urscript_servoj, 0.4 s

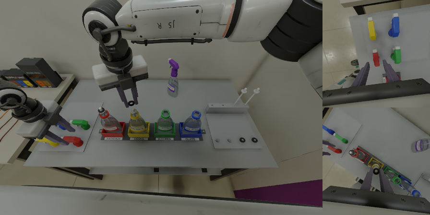R joints 108 -8 -97 79 -78 80 -123, 421 132 995, 12 6 -99, 47 -88 0, 23. L joints 96 89 -112 118 -98 75 -56, 337 422 844, 0 0 -100, 100 6 0, 50. Torso joints 362. Base. Head 3 52. Camera 145 4 1324, 62 4 -79, 6 -100 0
servoj([1.8769, -0.1347, -1.7016, 1.3754, -1.3558, 1.3927, -2.1434]) # right
rq_move(209) # right
servoj([1.6722, 1.5464, -1.9626, 2.0593, -1.7109, 1.3111, -0.9810]) # left
rq_move(155) # left
set_torso([0.362])
set_base([0.000, 0.000, 0.0000])
set_head([0.0591, 0.9072])

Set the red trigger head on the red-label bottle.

servoj([1.8325, -0.1374, -1.7414, 1.3958, -1.3964, 1.3462, -2.1224]) # right
rq_move(216) # right
servoj([1.6092, 1.5063, -1.9958, 2.0249, -1.7487, 1.2209, -0.9533]) # left
set_base([0.000, 0.000, 0.0001])
set_head([0.0573, 0.9066])
